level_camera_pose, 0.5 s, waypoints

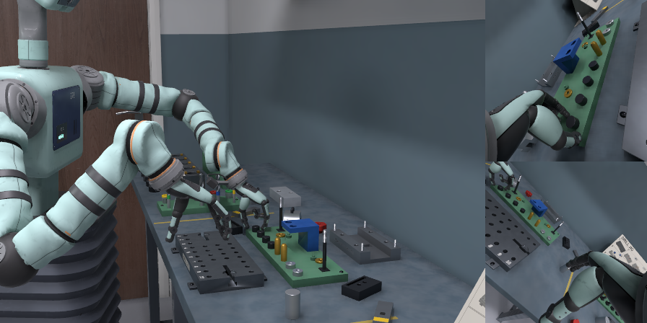R -84 343 1014, 0 100 -1, 98 0 22, 81, tips 13 -10 103, 18 89 104, 3 90 105. L 30 467 1453, 0 100 0, -97 0 24, 18, tips 12 -18 104, 12 -60 105, 5 -37 62. Base. Camera 500, 0 20 98, 100 1 0
R479586504500600499598500522081t500500500i500500500m500500500 L507617613500600500403500524018t500500500i500500500m500500500 B500500500

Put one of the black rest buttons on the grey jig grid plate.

L507617613500600500403500524010t500494500i500506500
